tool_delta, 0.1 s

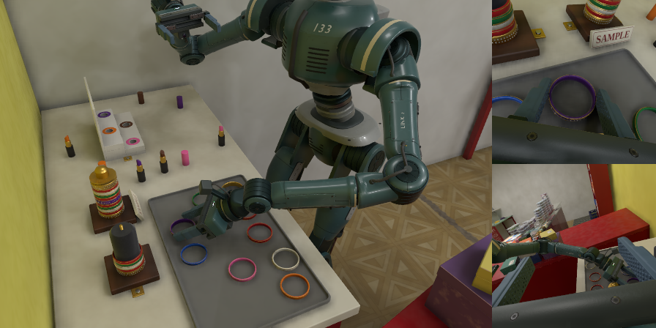R -124 321 982, 48 7 -88, -88 8 -47, 110. L -145 681 691, -82 55 13, 16 -1 99, 59. Base. Camera 703, 0 59 81, 100 0 0

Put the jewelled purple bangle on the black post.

R500500500 L533495482501500500497
